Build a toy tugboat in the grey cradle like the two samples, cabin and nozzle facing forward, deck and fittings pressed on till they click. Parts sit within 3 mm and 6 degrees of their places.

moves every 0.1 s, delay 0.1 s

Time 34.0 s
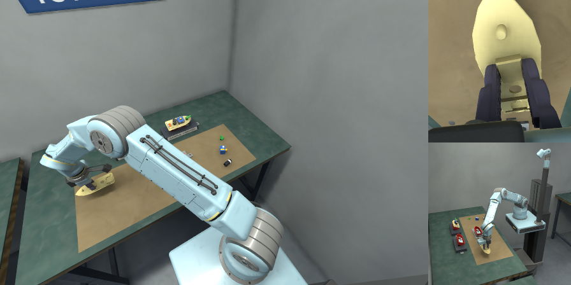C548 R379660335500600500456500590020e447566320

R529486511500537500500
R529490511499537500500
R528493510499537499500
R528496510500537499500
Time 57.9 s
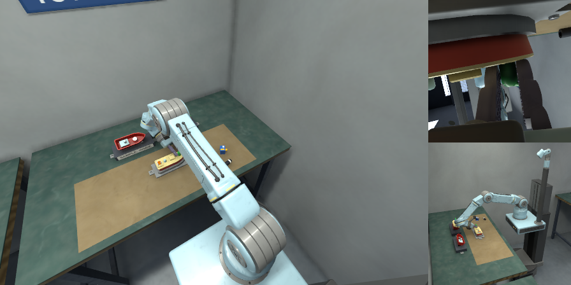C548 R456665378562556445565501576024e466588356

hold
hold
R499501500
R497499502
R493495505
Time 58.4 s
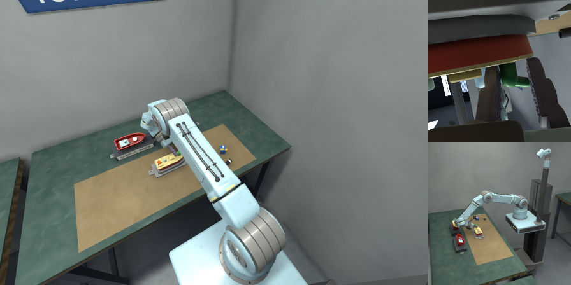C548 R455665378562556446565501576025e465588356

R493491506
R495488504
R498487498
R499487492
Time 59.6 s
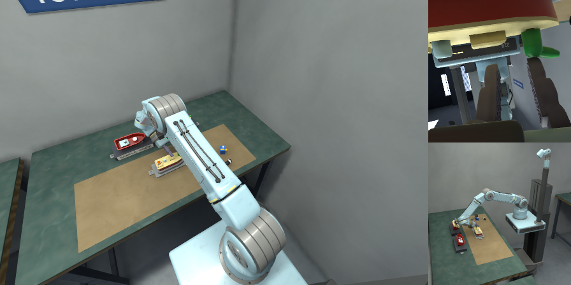C548 R452660373562556446566500576025e464582353

R501505500
R501505500
hold
hold
R500498500
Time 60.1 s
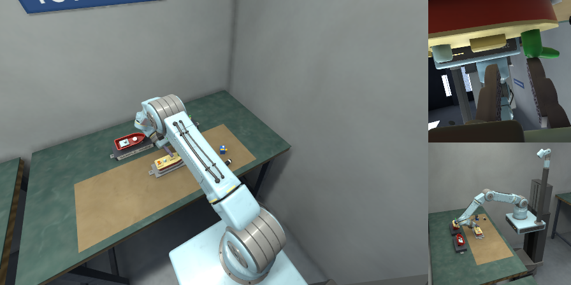C548 R452660373563556446565499576025e464582353

R501491501
R506484502500499504500
R513482503501498508500
R526488505502495515500
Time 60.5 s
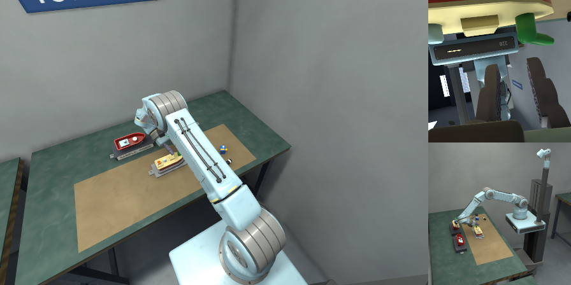C548 R455654373560560447564503577025e468575352

R537496508503493520500e544459504
R544500509504491524500
R546501510506490525500
R548501510507489526500
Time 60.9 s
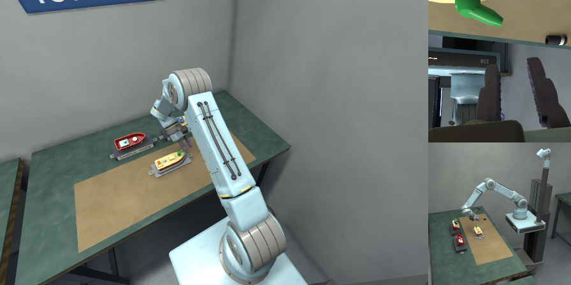C548 R476654377539583460547520586025e489558352

R550501511508488526500
R549502511510487525500
R549503511511486524500
R550506511512486523500
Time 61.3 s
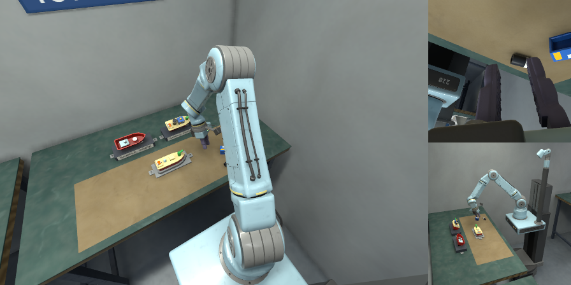C548 R497655382512597477521520596025e515545349

R548510511512487522500e558491492
R545515510512487520500e556499496
R542519510513488518500e555506499
R532518508510491514500e547510500
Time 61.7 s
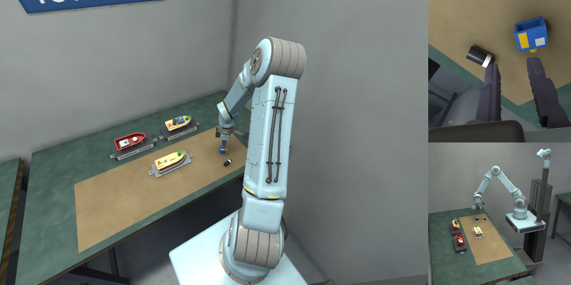C548 R516662386486599495499505600025e539544347

R523514505507494510500e538512501
R512508503504497505500
R505504501502499502500
R500501500
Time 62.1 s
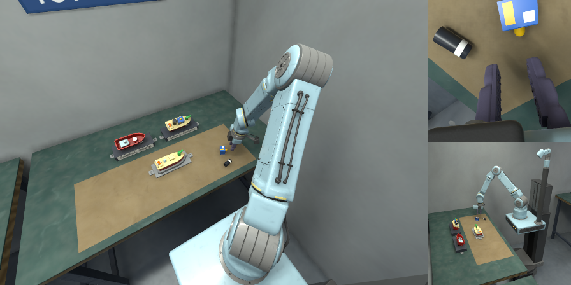C548 R520665387479598499494500600025e550547347

hold
R499500500500500500522
R496501500499500504500
R491503500499500510500
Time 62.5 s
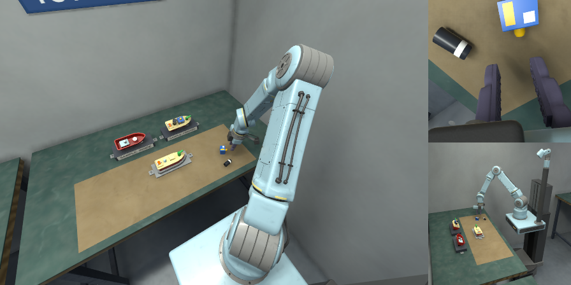C548 R520665387477597499494500600039e552548347

R486505500499500517500
R481505501499500522500
R483509502499501522500
R487514501499501517500
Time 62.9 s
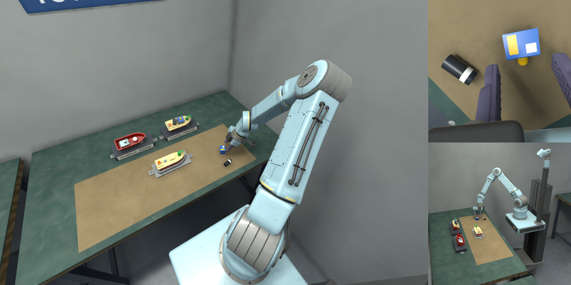C548 R512669387448585497494500600047e571561348

R492516501499500510500
R497515503500500504500
R499509502
R500504501
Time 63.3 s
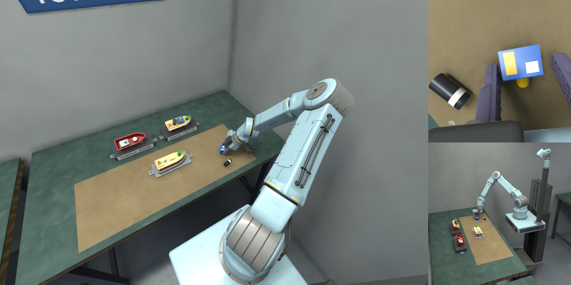C548 R510674388443582497494500600047e577571351

R500501500
hold
R500499500500500500460
R500500500500500500460
R500500500500500500460
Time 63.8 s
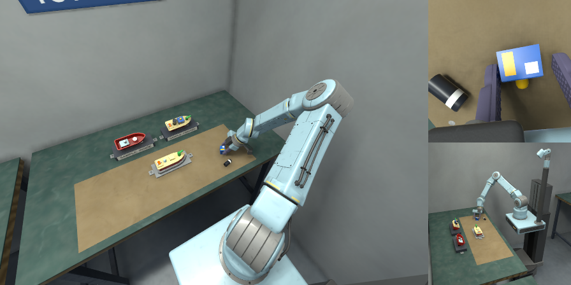C548 R510674388443582497494500600044e577571351

R500500500500500500460
hold
hold
hold
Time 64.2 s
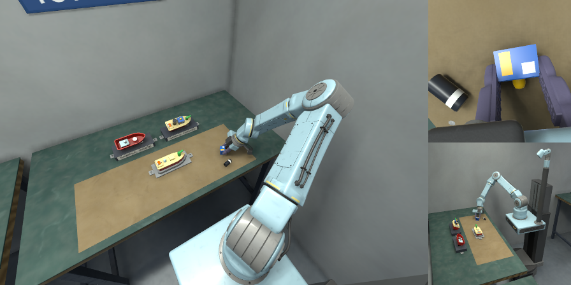C548 R510674388443582497494500600032e577571351

R500493500
R499484500499500500500
R495474498497501498500
R491466498494503495500
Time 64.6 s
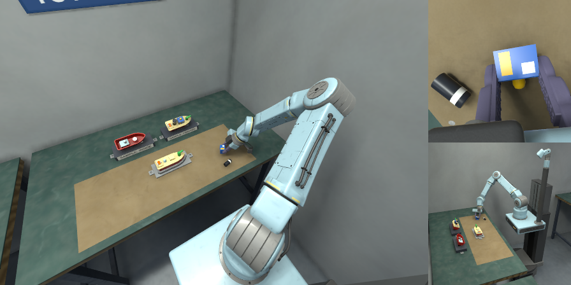C548 R509667388444583496495502600032e575565349

R483460496491505492500
R476459495487507488500
R468464493483509484500e439463496
R463471491481511480500e443478502
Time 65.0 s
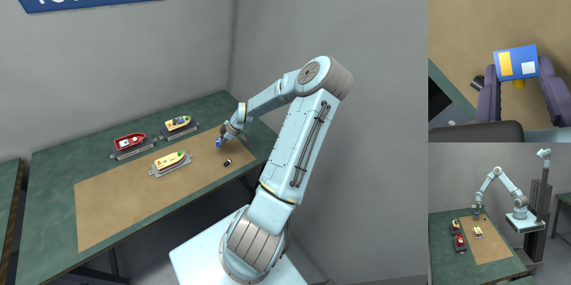C548 R500651385458589485507520598032e554548346

R461479490480512477500e449491509
R460486490481513476500e451501514
R460492491482513475500e446507516
R459495490483513474500
